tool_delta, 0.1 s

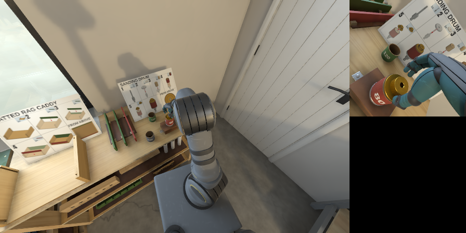R -40 583 508, 0 100 0, -67 0 74, 50, tips 10 6 104, 20 69 105, 5 69 106. Base. Camera 726, 0 77 64, 100 0 0

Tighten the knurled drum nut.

R501500500500500500497t502503501m500500500 B500500500
